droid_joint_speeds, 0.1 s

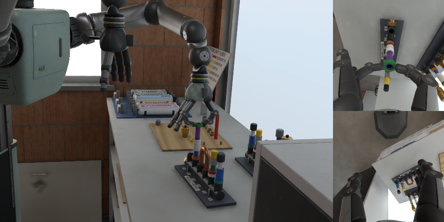R joints 141 25 -103 127 -68 43 105, 361 -66 360, 0 0 -100, 0 100 0, 126, tips 0 -75 145, 23 74 147, 0 74 147, -23 74 147. L joints 109 32 -113 93 -67 17 1, 584 151 184, 5 -15 -99, 88 48 -3, 23, tips 0 23 129, 23 -92 138, 0 -17 131, -23 -84 142. Torso joints 800. Base. Camera 711 -1074 573, -18 95 -27, 98 20 4

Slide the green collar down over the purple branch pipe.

[0.00, 0.00, 0.00, 0.00, 0.00, 0.00, -0.01, 0.00, 0.000, 0.000, 0.000, 0.000, 0.000, 0.000, 0.000, 0.000, 0.000, 0.000, 0.000, 0.000, -0.06, -0.01, -0.01, -0.02, 0.04, -0.04, -0.01, 0.94, 0.000, 0.000, 0.000, 0.000, 0.000, 0.000, 0.000, 0.000, 0.000, 0.000, 0.000, 0.000, -0.001, 0.000, 0.000, 0.00]
